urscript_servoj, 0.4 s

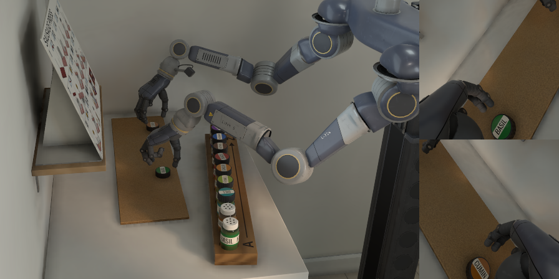R joints 51 53 -40 61 56 -75 -41, 594 -403 918, 0 0 -100, 90 43 0, 57, tips 15 10 124, 24 83 125, 7 83 125, -10 40 66, -21 39 59. L joints -15 52 -33 59 15 -69 18, 598 -109 915, 0 0 -100, -89 45 0, 57, tips 15 -10 124, 24 -83 125, 6 -83 125, -10 -40 66, -21 -39 60. Torso joints 611. Base. Camera 759 1364 1772, -17 -87 -47, -98 18 3
servoj([0.8885, 0.9254, -0.7028, 1.0629, 0.9737, -1.3168, -0.7118]) # right
rq_move(103) # right
set_thumb([0.015, 0.010, 0.124]) # right
set_index([0.024, 0.083, 0.125]) # right
set_middle([0.007, 0.083, 0.125]) # right
set_ring([-0.010, 0.040, 0.066]) # right
set_little([-0.021, 0.039, 0.059]) # right
servoj([-0.2611, 0.9029, -0.5822, 1.0324, 0.2638, -1.2026, 0.3191]) # left
rq_move(103) # left
set_thumb([0.015, -0.010, 0.124]) # left
set_index([0.024, -0.083, 0.125]) # left
set_middle([0.006, -0.083, 0.125]) # left
set_ring([-0.010, -0.040, 0.066]) # left
set_little([-0.021, -0.039, 0.060]) # left
set_torso([0.611])
set_base([0.000, 0.000, 0.0000])

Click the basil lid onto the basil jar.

servoj([0.8825, 0.9357, -0.6960, 1.0280, 0.9784, -1.3022, -0.7358]) # right
set_middle([0.006, 0.083, 0.125]) # right
servoj([-0.2646, 0.9028, -0.5824, 1.0318, 0.2618, -1.2011, 0.3226]) # left
set_index([0.024, -0.082, 0.125]) # left
set_middle([0.006, -0.082, 0.125]) # left
set_little([-0.021, -0.040, 0.060]) # left
set_base([0.000, 0.000, 0.0001])
